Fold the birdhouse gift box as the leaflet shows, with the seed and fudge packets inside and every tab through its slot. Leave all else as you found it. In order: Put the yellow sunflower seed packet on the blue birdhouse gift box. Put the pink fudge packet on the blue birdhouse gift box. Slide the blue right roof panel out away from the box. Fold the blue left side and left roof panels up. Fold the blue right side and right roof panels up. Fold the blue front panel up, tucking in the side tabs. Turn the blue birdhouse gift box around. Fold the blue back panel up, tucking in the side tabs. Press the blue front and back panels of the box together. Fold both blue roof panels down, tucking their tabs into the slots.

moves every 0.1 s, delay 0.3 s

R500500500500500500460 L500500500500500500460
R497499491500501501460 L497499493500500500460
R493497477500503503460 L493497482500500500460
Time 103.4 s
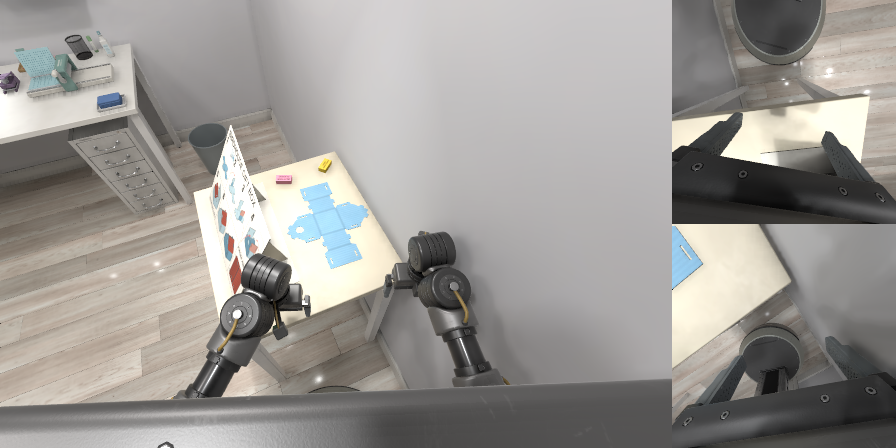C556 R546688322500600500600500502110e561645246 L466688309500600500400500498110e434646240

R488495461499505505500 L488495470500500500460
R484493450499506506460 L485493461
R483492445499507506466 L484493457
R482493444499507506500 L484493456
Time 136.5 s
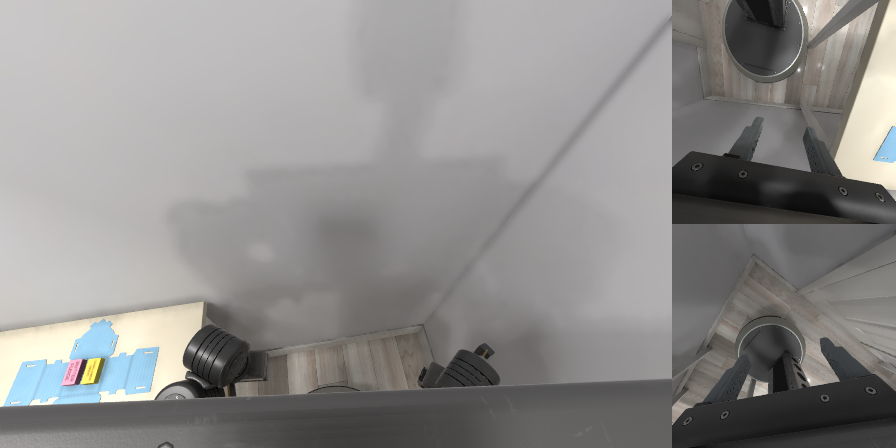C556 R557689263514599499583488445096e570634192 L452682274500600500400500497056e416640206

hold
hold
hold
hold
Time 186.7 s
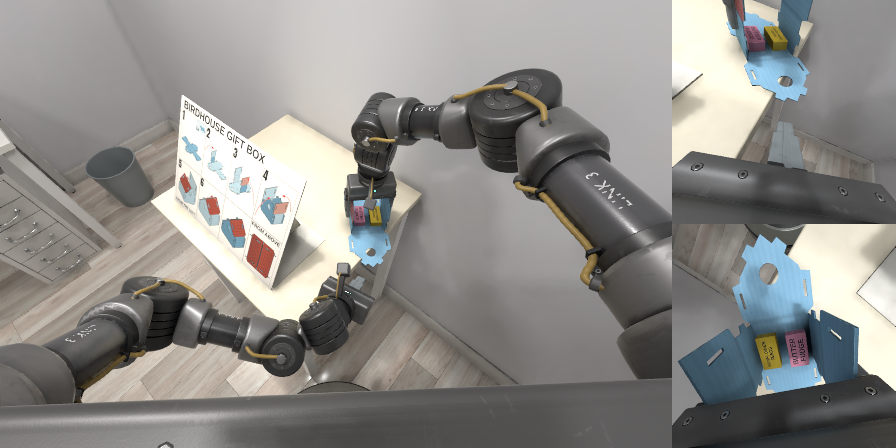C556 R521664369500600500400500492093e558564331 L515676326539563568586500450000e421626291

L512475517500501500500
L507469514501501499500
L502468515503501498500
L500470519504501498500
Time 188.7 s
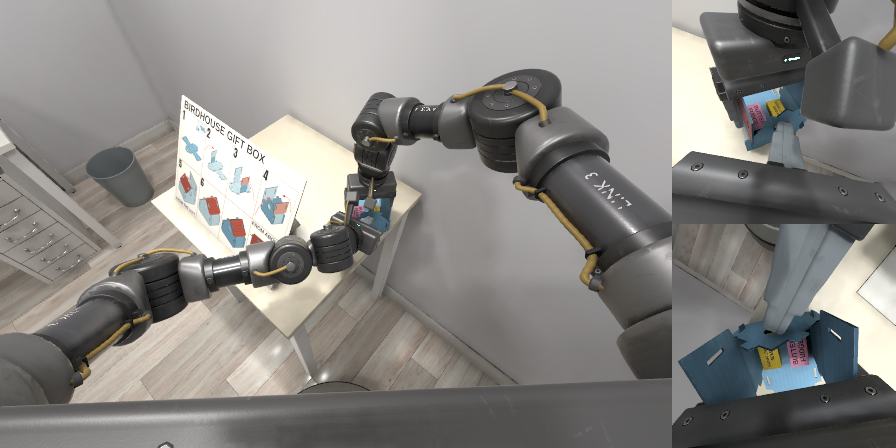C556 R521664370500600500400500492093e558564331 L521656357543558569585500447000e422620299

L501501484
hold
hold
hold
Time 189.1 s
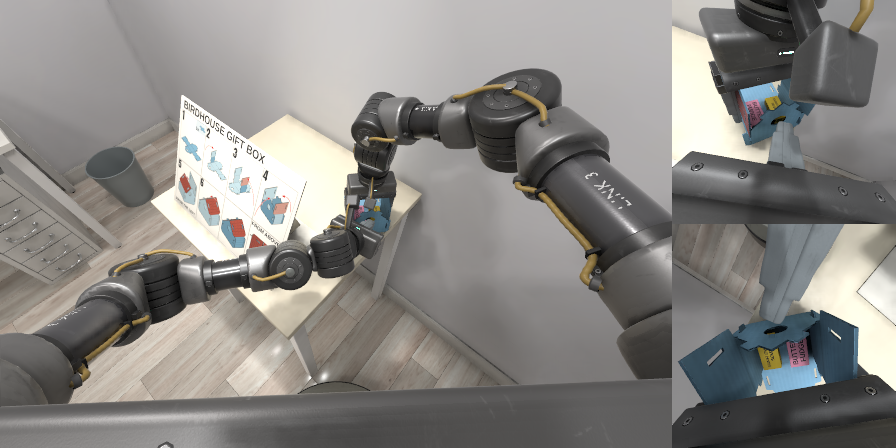C556 R521664369500600500400500492093e558564331 L521656352543558569585500447000e422620299

R500504498500500500497 L497501489e496503496
R500504498500500500496 L494503477e492503494
R500504498500500500509 L491507466
R500504499500500500497 L491509463500499500500
L492513463499498501500
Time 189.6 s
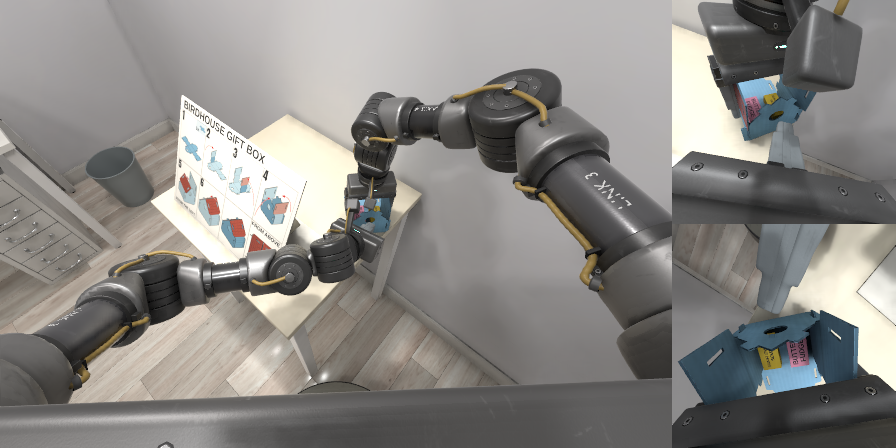C556 R521664369500600500400500492092e558564331 L521656351543558569585500447000e421620298

R500503499 L494516466498497501500
R500498499500503500500 L497520469497496502500
R500494499500507500500 L499521472497495502500
R501492500500517500500 L500519475497495502500
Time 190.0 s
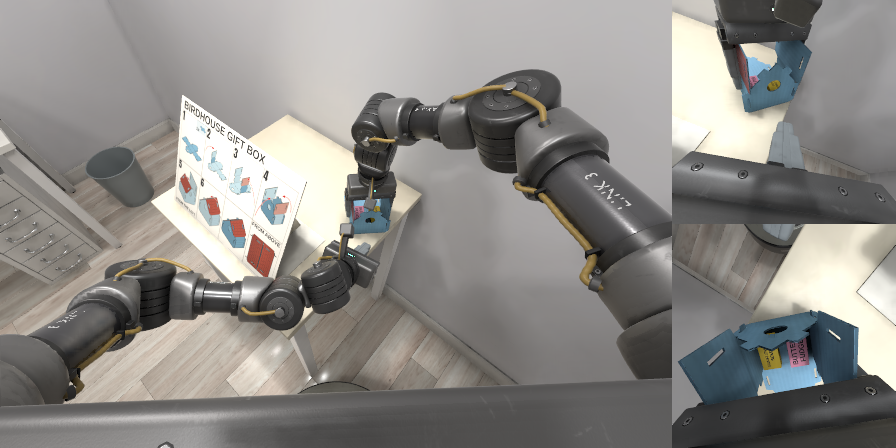C556 R521665369500600500400500492089e558565331 L517660336542559569586500448000e419621297

R501494499500526500496 L499516479497496502500
R500498499500533500509 L499510487
R499499500500537500500
R499499500500540500500
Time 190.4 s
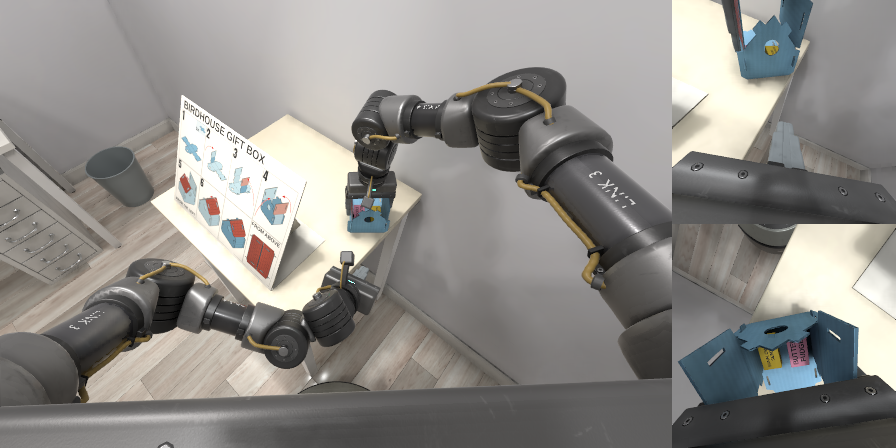C556 R521663369500600500400500507089e559564331 L516668325537562569588500453000e426622296

R500499500500541500500
R500499500500540500500 L500500500
R500499500500540500500
R500499500500541500500
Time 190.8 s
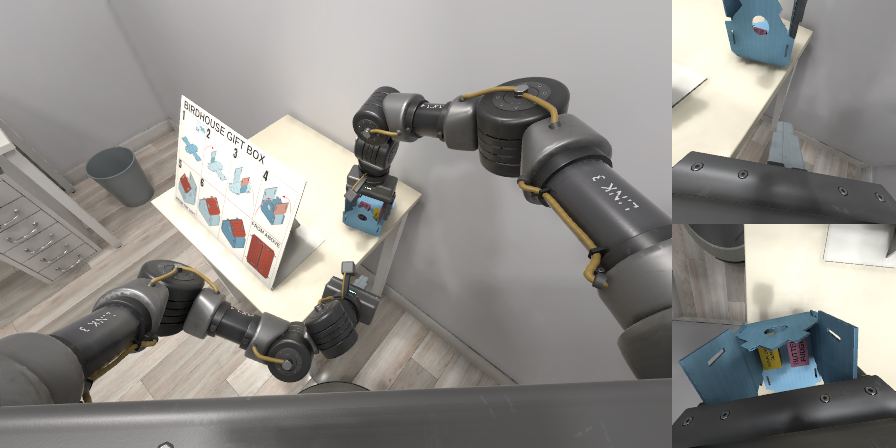C556 R521662369500600500412500548089e560567330 L516670323535563569589500454000e427623296

R500500500500541500500
R500500499500540500500e500505500
R500500500500540500500
R500499500500540500500e500501500
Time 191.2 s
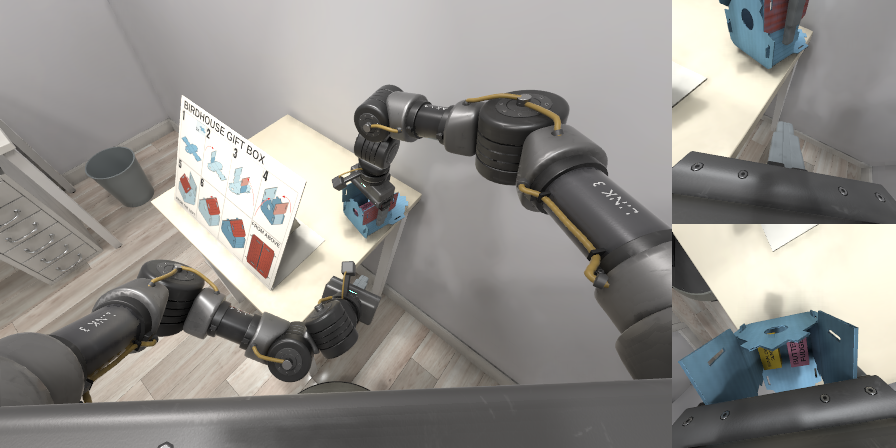C556 R521662369500600500449500586089e561570330 L516670323535563569589500454000e427623296

R500500499500540500500
R500500499500540500500e499500501
R500501500500541500500e498499501
R500500500500541500500
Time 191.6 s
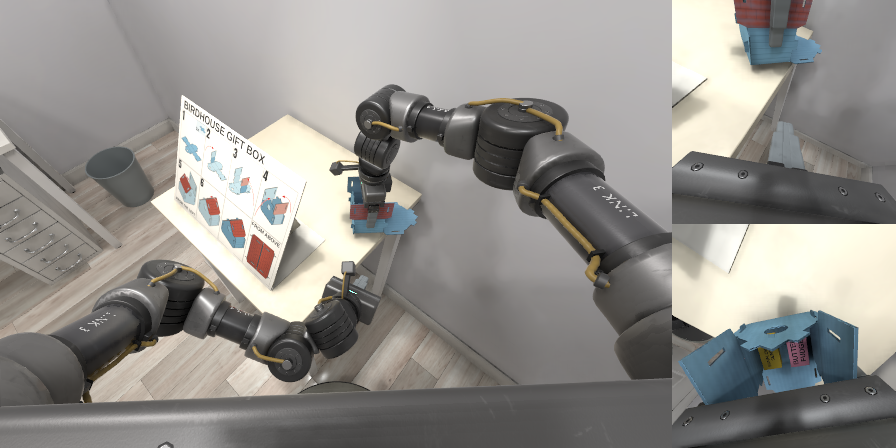C556 R521662369500600500501500600090e561572330 L516670323535563569589500454000e427623296

R499501500500540500500e498502500
R500501499500540500500
R500501500500540500500e500502499
R500501500500539500500e499499500
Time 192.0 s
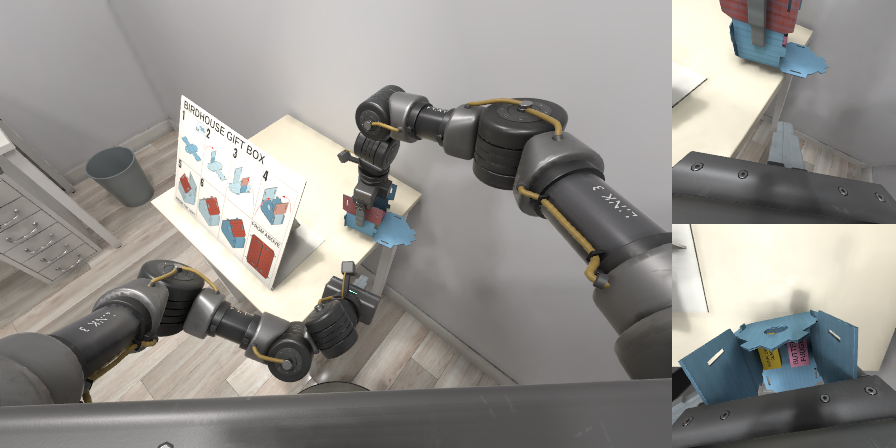C556 R521662369500600500552500585089e561572329 L516670323535563569589500454000e427623296

R500501500500536500500
R500501500500529500500
R500502500500522500500
R500505500500513500500
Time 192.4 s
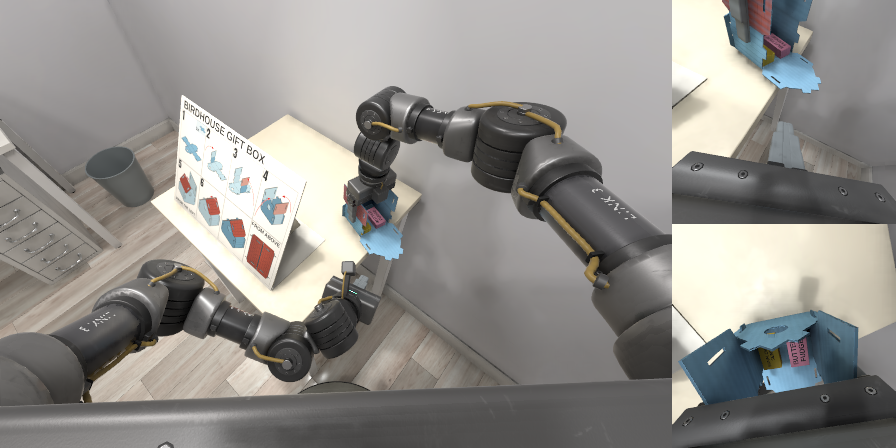C556 R521663369500600500588500547089e561573329 L516670323535563569589500454000e427623296

R500508499
R500507499
R500504500500500500500
hold
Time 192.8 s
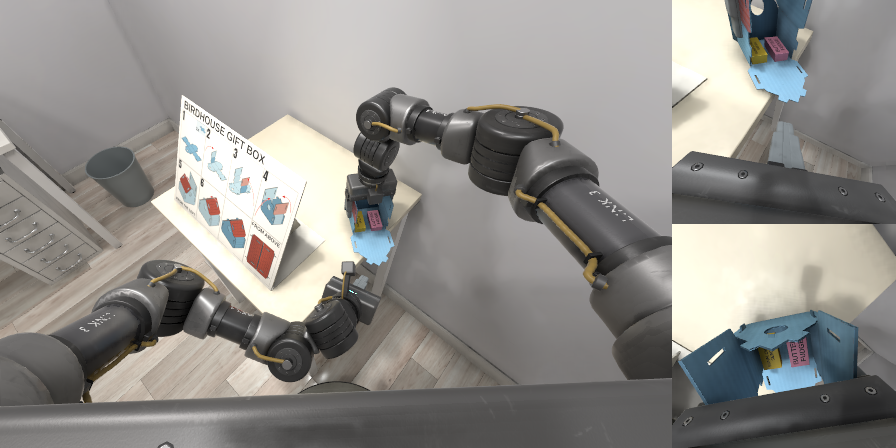C556 R521664369500600500599500517089e560575329 L516670323535563569589500454000e427623296

hold
L503514504500498500500
L507527508
L513530516500498500500
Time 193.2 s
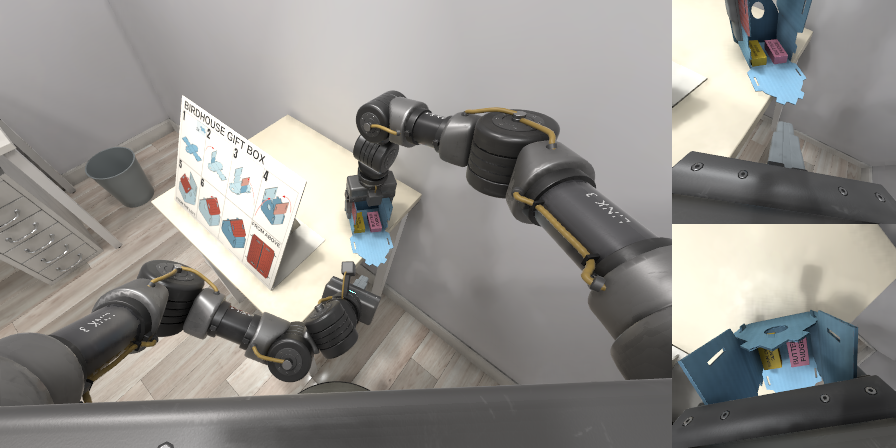C556 R521665369500600500599500516090e560576329 L516670323535563569589500454000e427623296

L516522523
L517507526
L516492523500500499500
L511477518502501499500
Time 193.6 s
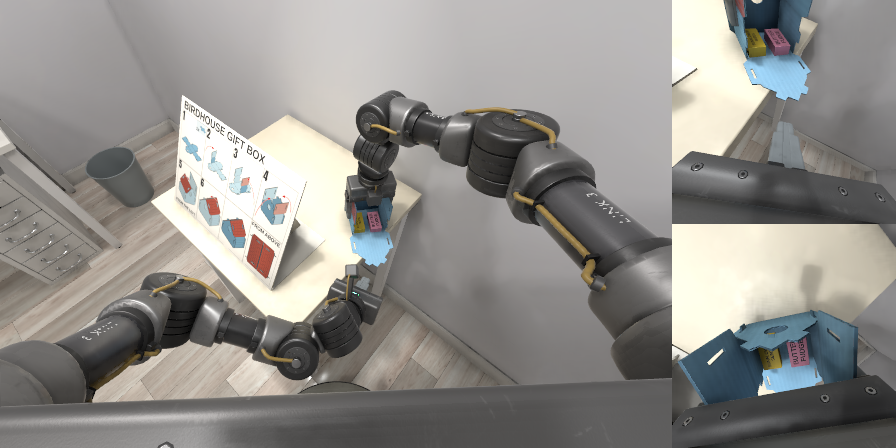C556 R521665369500600500599500516089e560576329 L518678326534563570590500456000e429627292

L506469514503502498500
L502467515506505496500
L499468518509507495500e483489513
L496472523510508494500e480489512
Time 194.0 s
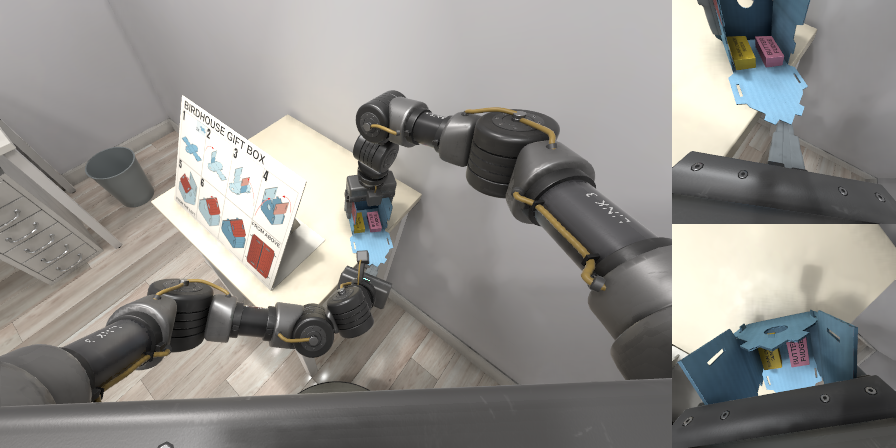C556 R520665369500600500599500516089e560576329 L524676334534562571590500457000e432627292

L496475526510508495500
R501503499500500500500 L495480527508505496500
L496485524505503497500
L497491520
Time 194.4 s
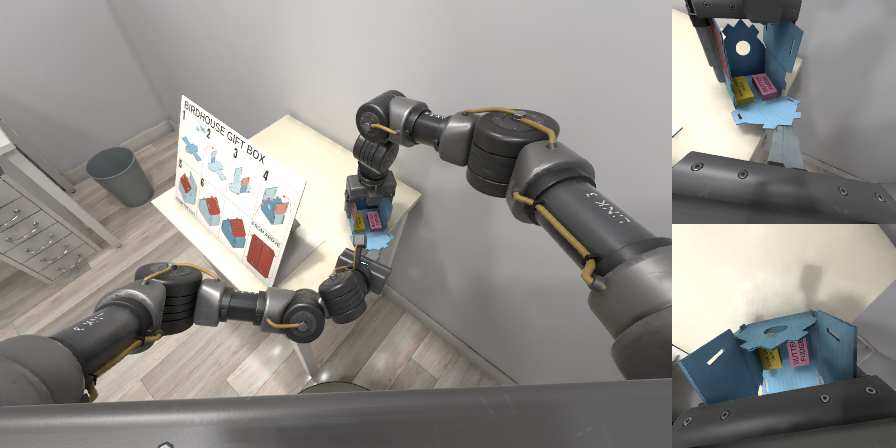C556 R521665369500600500599500516089e560575329 L524664341543553573586500449000e427622297

L497494517
L497497514
L497498513
L498499512
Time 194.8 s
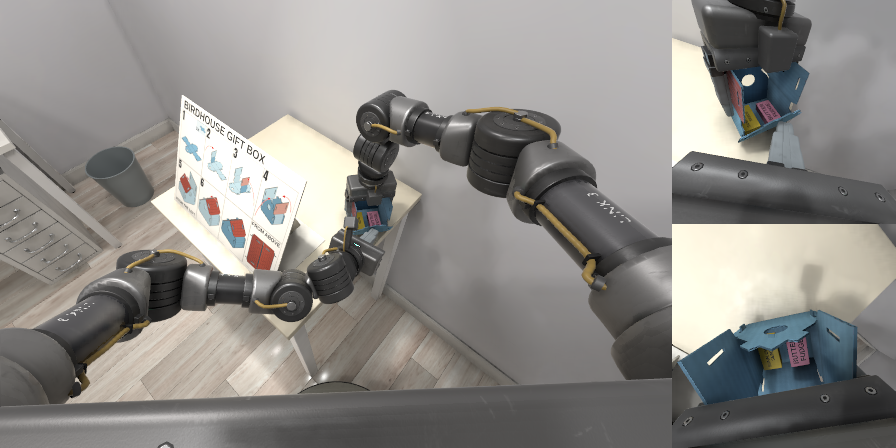C556 R521665369500600500599500515089e560575329 L523658350549545574584500445000e422618300

L498499511
L499499509
L499499508
L499500507
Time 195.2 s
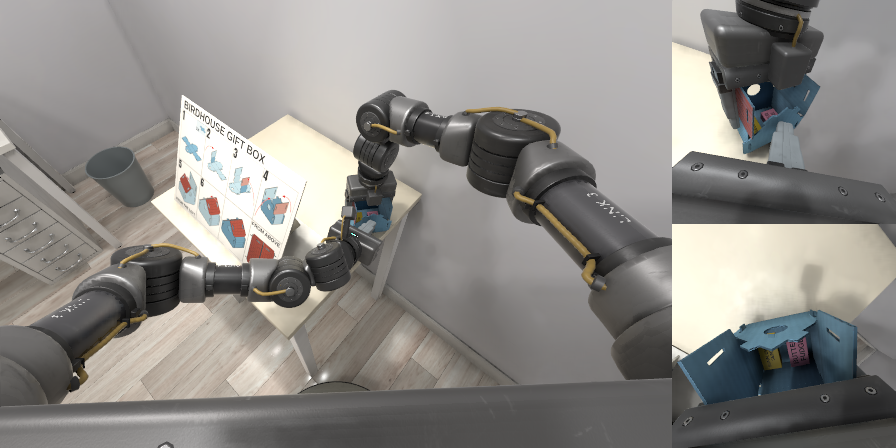C556 R521665369500600500599500515089e560575329 L522657355549545574584500445000e421617302

L499500503
L501500493
L502500484
L503500484
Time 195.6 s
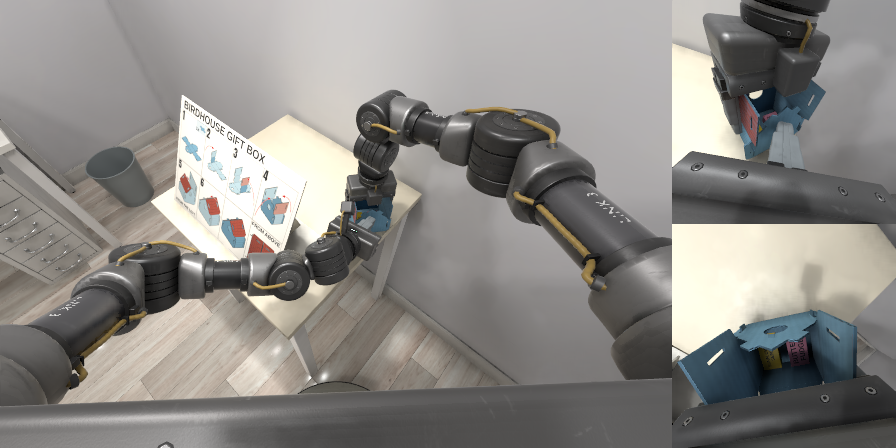C556 R521665369500600500599500515089e560575329 L522657357549546574583500445000e421616302

L502500491
hold
L500500500
hold
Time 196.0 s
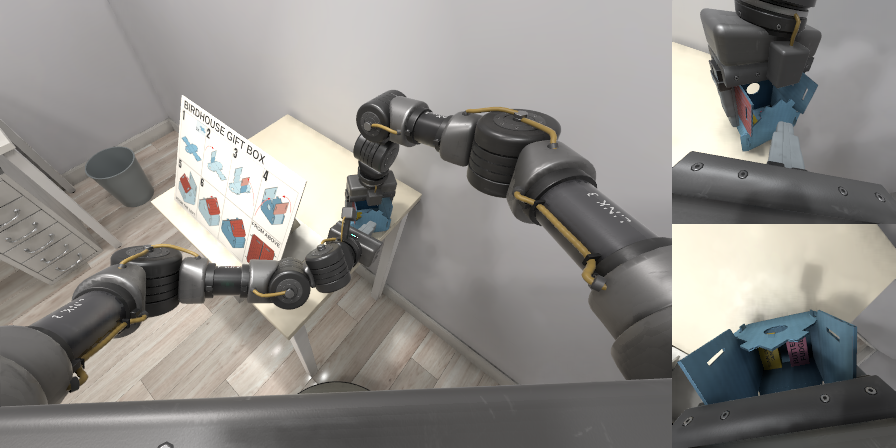C556 R521665369500600500599500515089e560575329 L522657353549546574584500445000e422617301

R500504500500500500520 L497499493
L491498479500501500500
R500496500 L484497465499500501540
R500484500e505484504 L478495455497498502540
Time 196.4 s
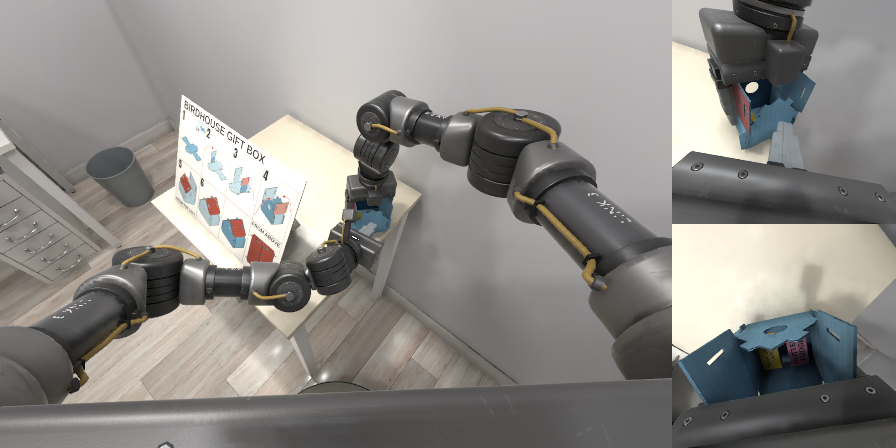C556 R521665369500600500599500515089e560575329 L522657352549545574584500445000e422617301

R500471500500500497500e502472505 L477493455495496503540
R501466500501500493500e491466506 L480493459495495503540
R501471499502501488500e477469503 L486495471496496503540
R501479501502501484500e462474499 L492499485497498502540
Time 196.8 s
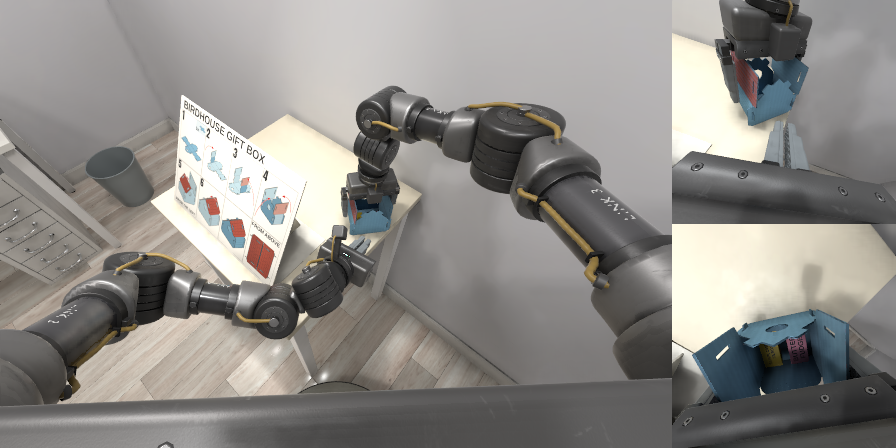C556 R521661369500600500599500515109e561574329 L516655338547548574584500446012e417619298

R501487501502501486500e463483499 L497500497499499501540
R500493502 L499501501500499500540
L500500501500499500533
R502500499500500499500
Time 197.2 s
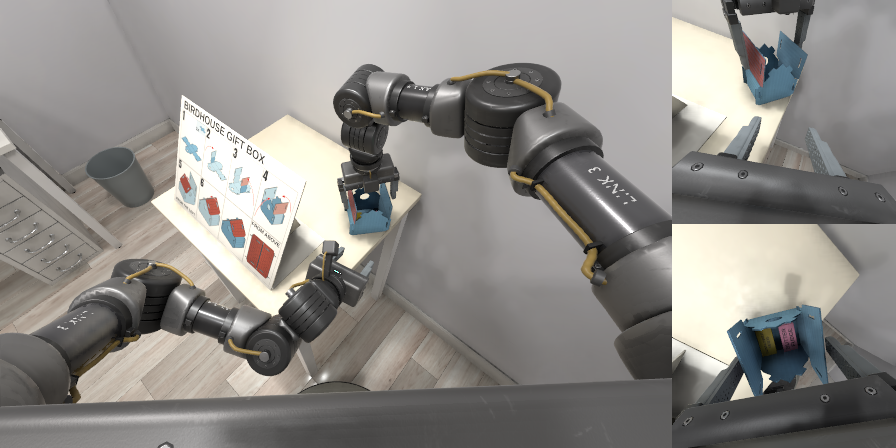C556 R521651369516599502598484514109e554562331 L511653329543553573586500449069e418621297

hold
hold
L499500500
hold
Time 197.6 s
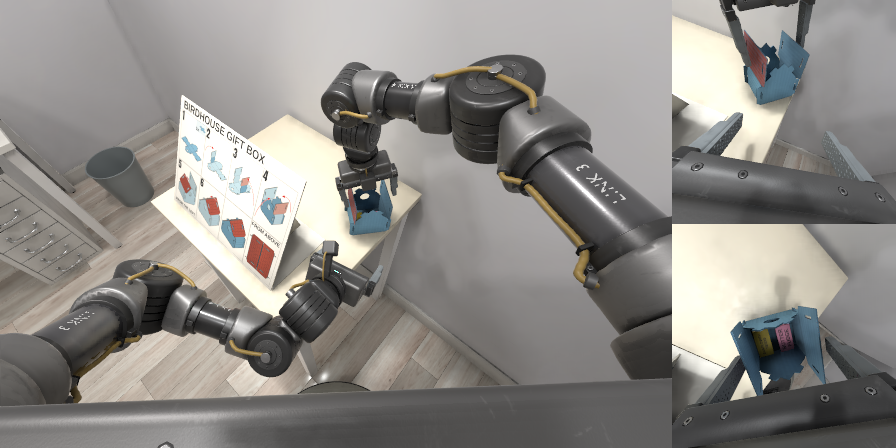C556 R521650369521598503597479513109e548560331 L510653329542553573587500450109e419622296

R499500500
hold
hold
hold
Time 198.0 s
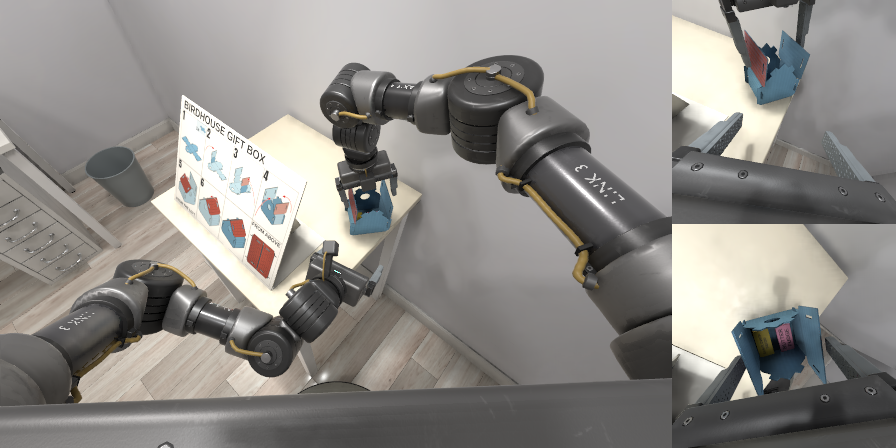C556 R521650369521598503597479514109e548560330 L511653329542553573587500450109e419622296

R499487500499500508500e522486505
R499475500498498515500e541472507
R501472500497488516500e543462505
R501481499496475512497e528470502
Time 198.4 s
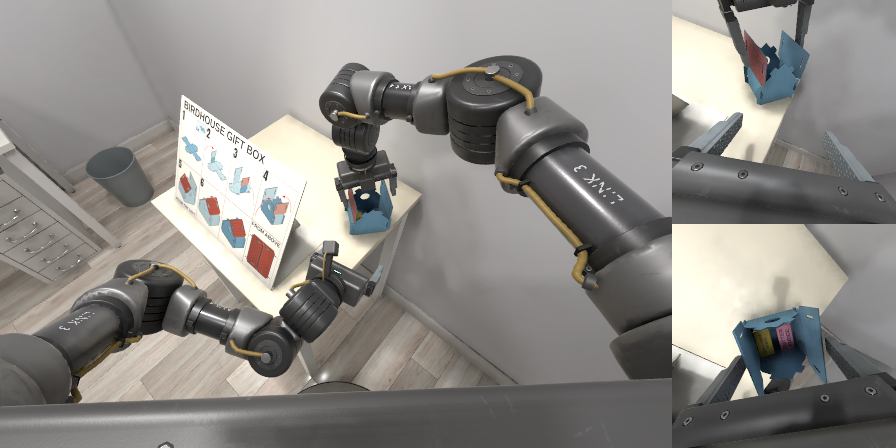C556 R521650369521598503597479514109e548560330 L511653329542553573587500450109e419622296

R500490499496463507500e515478501
R499495500498457503500e506485500
R499499500499455501497e498487499
R500501499500454501500
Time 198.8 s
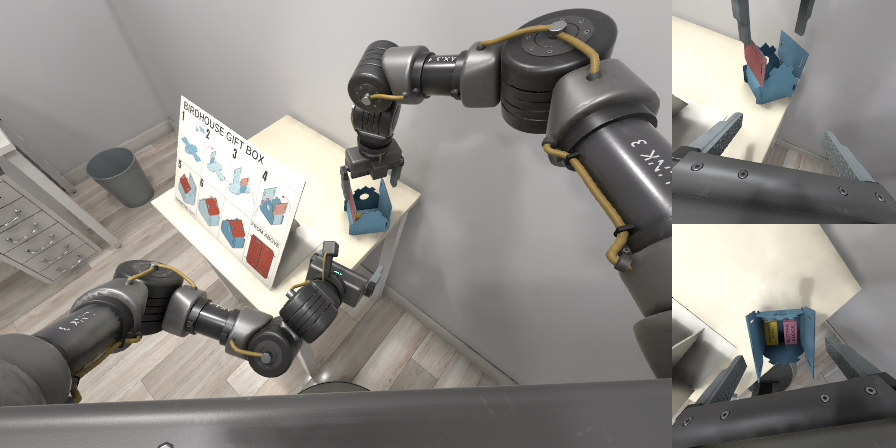C556 R520641369501600500591499541106e561547332 L510653329542553573587500450109e419622296

R501501500500454500497
R501500500500454500500
R500503500500457500497
R499506500500463500500e497501500
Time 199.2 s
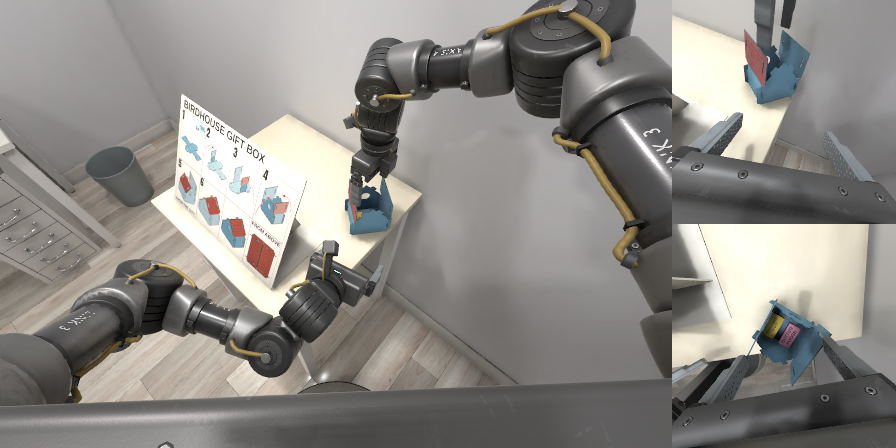C556 R521640369500600500552500586100e561542332 L511653329542553573587500450109e419621296

R500517500500471500497e497515501
R500529500500479500500e497526502
R501534501500485500500e495528501
R500530501500489500497
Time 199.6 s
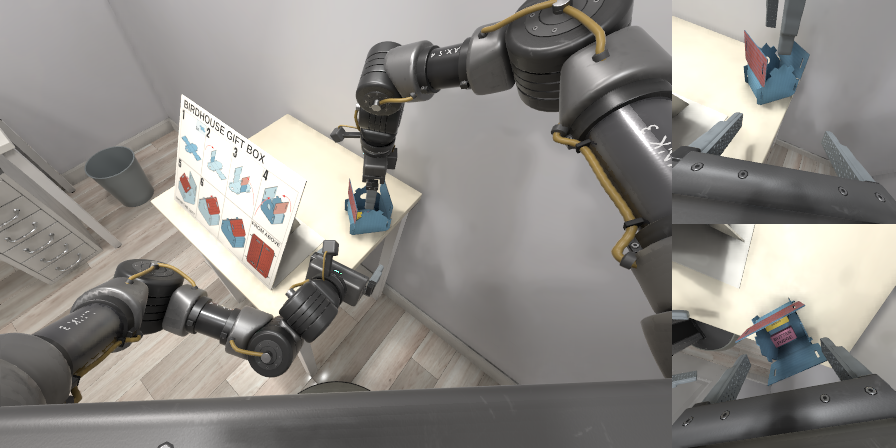C556 R521642369500600500508500600094e560541331 L511653329542553573587500450109e420621296

R500519500501493500500
R499507499501497500497
hold
R500500500500501500497
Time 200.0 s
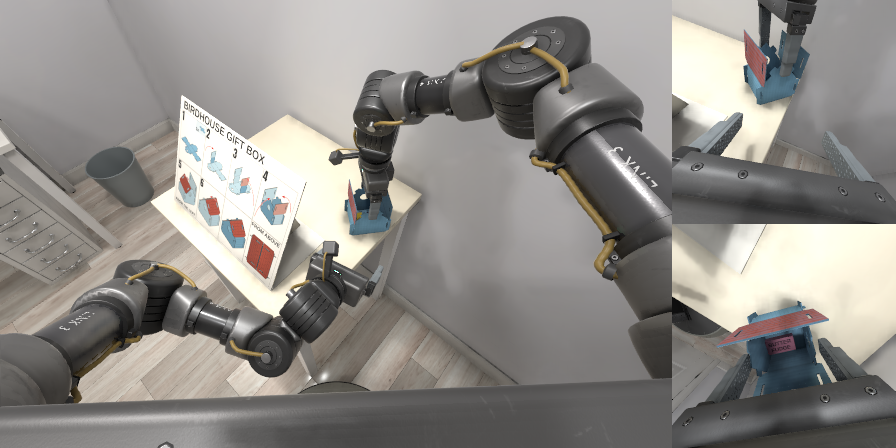C556 R521655369500600500487500599091e558552332 L511653329542553573587500450109e419622296

hold
R500500500500500500497
hold
R500499500500500500497
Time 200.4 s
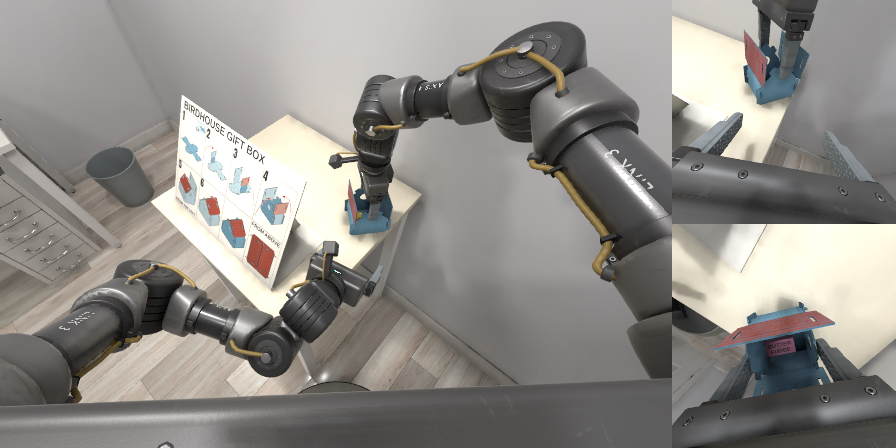C556 R520655369500600500487500599085e557552332 L511653329542553573587500450109e419622296

hold
R500500500500500500497
hold
hold
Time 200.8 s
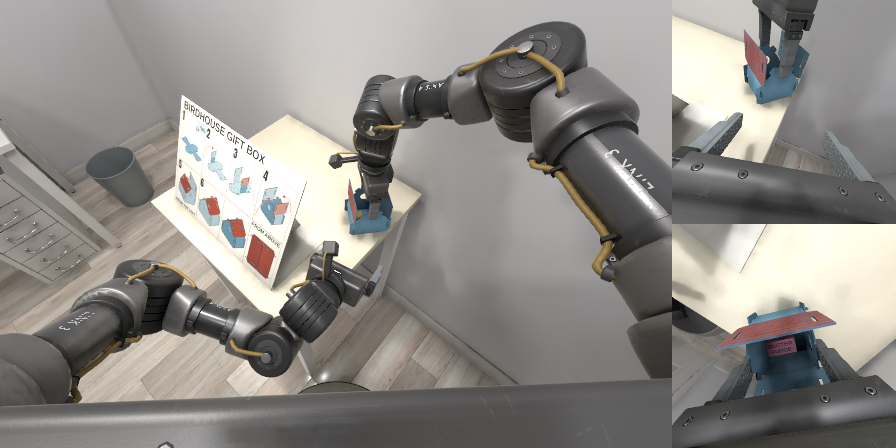C556 R521655369500600500487500599080e558552332 L511653329542553573587500450109e419622296

R500500499500500500496
R500500499500500500508
hold
R500500500
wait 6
R501500500
hold
hold
R500500500500500500517
hold
hold
hold
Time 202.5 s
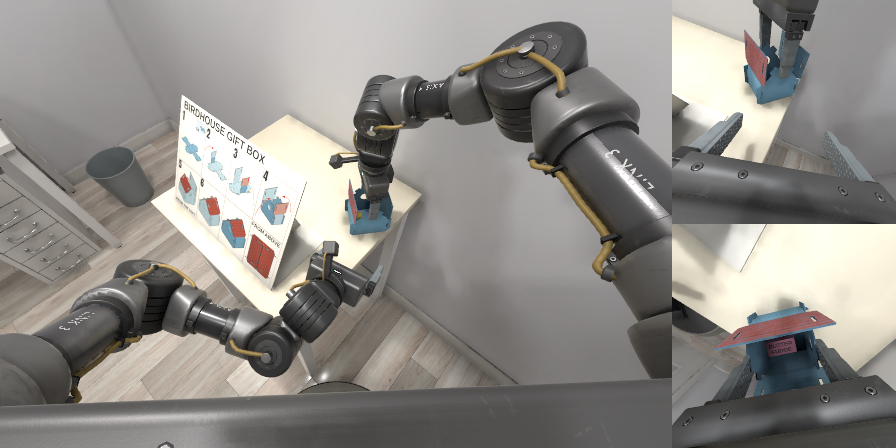C556 R521655369500600500486500599082e558552332 L511653329542553573587500450109e419622296

R500492500
R500478500
R500467500500496500513
R500464500500488500500
